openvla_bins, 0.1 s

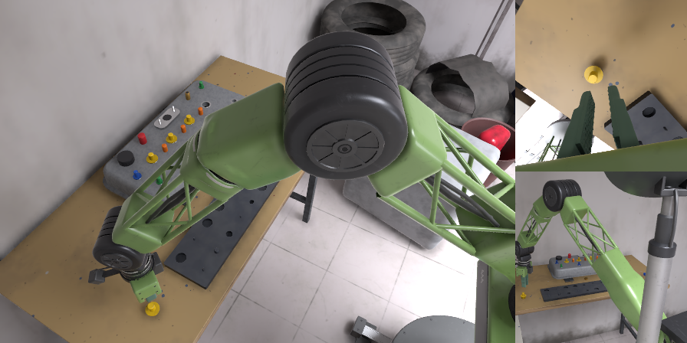R -243 273 883, -3 64 77, -50 -67 54, 20. Camera 933, 0 -63 -77

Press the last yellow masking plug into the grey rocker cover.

128 133 129 128 128 127 50
